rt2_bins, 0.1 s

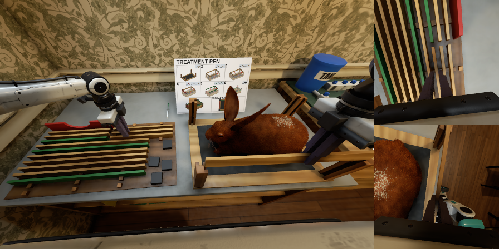R 290 -370 998, -19 1 -98, -98 0 19, 9. L 514 267 869, 0 0 -100, 100 3 0, 15. Base. Head -3 50. Camera 147 -4 1346, 64 -3 -77, -5 -100 0

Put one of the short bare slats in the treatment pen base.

0 128 128 128 128 128 128 254 128 128 128 128 128 128 225 128 128 128 128 128
